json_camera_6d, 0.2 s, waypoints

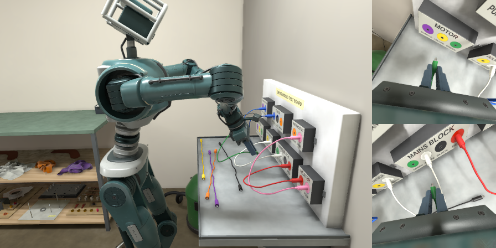R 268 107 981, 54 80 27, -24 45 -86, 11. L 291 17 1275, 55 80 24, 18 17 -97, 11. Base. Camera 507, -4 -96 -29
{"right": {"position": [0.268, 0.107, 0.981], "rotation": [0.808, -0.402, -0.431, -0.238, 0.447, -0.862], "gripper": 0.011}, "left": {"position": [0.291, 0.017, 1.275], "rotation": [0.814, -0.579, 0.049, 0.180, 0.170, -0.969], "gripper": 0.011}, "base": [0.000, 0.000, 0.000]}

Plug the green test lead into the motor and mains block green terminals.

{"right": {"position": [0.291, 0.107, 0.997], "rotation": [0.835, -0.443, -0.325, -0.091, 0.471, -0.877], "gripper": 0.000}, "left": {"position": [0.307, 0.027, 1.255], "rotation": [0.834, -0.548, -0.067, 0.032, 0.170, -0.985], "gripper": 0.000}, "base": [0.000, 0.000, 0.000]}
